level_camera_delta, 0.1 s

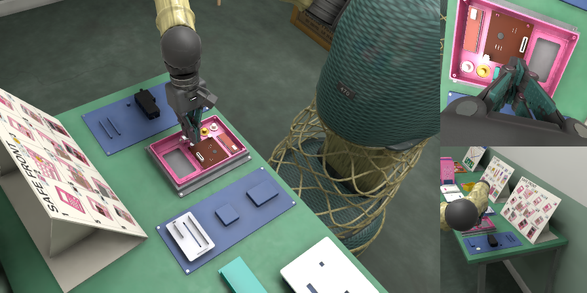R -9 742 633, 13 98 -17, -81 0 -58, 0. Camera 799, 7 78 62, 100 -8 0

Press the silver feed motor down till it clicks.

R500501500501500504533
